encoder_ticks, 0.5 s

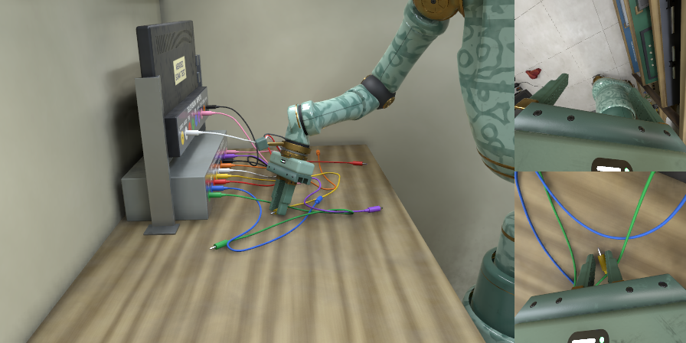R joints -19 35 17 108 55 -82 39, 334 -486 795, 35 -12 -93, -31 -95 1, 20. L joints 29 -13 12 98 56 -164 59, 461 242 885, 0 0 -100, 0 -100 0, 110. Torso joints 371. Base. Camera 1176 181 1230, -72 -62 -31, -64 77 -5
1827,2445,2245,3279,2678,1120,2495,20,2376,1901,2190,3168,2681,179,2716,110,371,0,0,2048

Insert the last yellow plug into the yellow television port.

1815,2441,2248,3287,2673,1126,2494,20,2376,1901,2190,3168,2681,179,2716,110,371,0,0,2048
